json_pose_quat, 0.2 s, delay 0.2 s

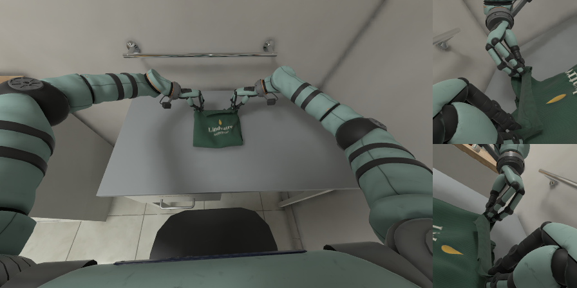R 587 -109 274, -12 35 -93, 39 88 28, 0, tips 13 32 106, 18 42 106, 4 41 107. L 587 36 275, -12 -35 -93, -40 87 -28, 0, tips 13 -31 105, 18 -43 106, 2 -40 106. Base. Head -3 52. Camera 139 -4 732, 51 -3 -86, -5 -100 1
{"right": {"position": [0.587, -0.109, 0.274], "rotation": [0.094, -0.186, -0.964, -0.166], "gripper": 0.000, "thumb": [0.013, 0.032, 0.106], "index": [0.018, 0.042, 0.106], "middle": [0.004, 0.041, 0.107]}, "left": {"position": [0.587, 0.036, 0.275], "rotation": [0.092, 0.190, -0.964, 0.165], "gripper": 0.000, "thumb": [0.013, -0.031, 0.105], "index": [0.018, -0.043, 0.106], "middle": [0.002, -0.040, 0.106]}, "base": [0.000, 0.000, 0.000], "head": [-0.052, 0.900]}

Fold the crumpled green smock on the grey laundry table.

{"right": {"position": [0.600, -0.110, 0.256], "rotation": [0.173, -0.206, -0.952, -0.148], "thumb": [0.017, 0.066, 0.089], "index": [0.016, 0.022, 0.095], "middle": [0.004, 0.029, 0.100]}, "left": {"position": [0.600, 0.038, 0.256], "rotation": [0.173, 0.205, -0.952, 0.145], "thumb": [0.017, -0.061, 0.090], "index": [0.016, -0.023, 0.095], "middle": [0.005, -0.028, 0.099]}}
